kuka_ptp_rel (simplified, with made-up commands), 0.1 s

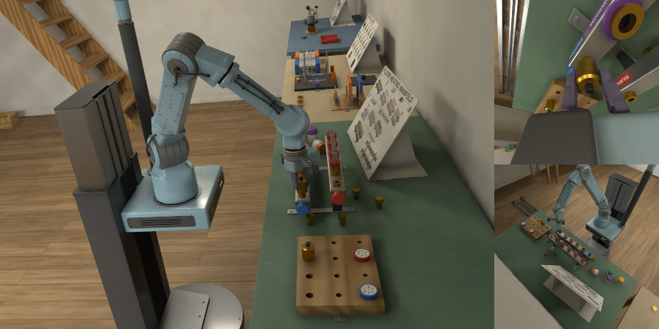R joints 54 32 42 112 -42 55 -146, 479 -175 941, 0 1 -100, 71 71 1, 30. Torso joints 488. Base. Camera 538 -1337 1591, -15 89 -44, 99 11 -11

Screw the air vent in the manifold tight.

PTP_REL {A1 -2.09, A2 -1.06, A3 -2.74, A4 0.57, A5 2.47, A6 -1.23, A7 10.77}
GRIP(0.6)
